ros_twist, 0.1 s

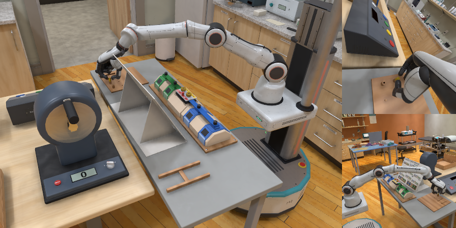R 825 -402 33, -1 1 -100, 82 -57 -1, 6, tips 24 47 155, 25 87 157, 9 62 105, -14 57 94, -30 55 85. Base. Camera 1107 1013 825, -34 -73 -59, -91 41 2

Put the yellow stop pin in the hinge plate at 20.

twist: {linear: {x: 0.004, y: 0.002, z: -0.016}, angular: {x: 0.00, y: 0.00, z: 0.00}}
gripper: {position: 0.006}
thumb: {thumb_x: 0.000, thumb_y: 0.000, thumb_z: 0.000}
index: {index_x: 0.000, index_y: 0.000, index_z: 0.000}
middle: {middle_x: 0.000, middle_y: 0.000, middle_z: 0.000}
ring: {ring_x: 0.000, ring_y: 0.000, ring_z: 0.000}
little: {little_x: 0.000, little_y: 0.000, little_z: 0.000}
cmd_vel: {linear: {x: 0.000, y: 0.000}, angular: {z: 0.00}}
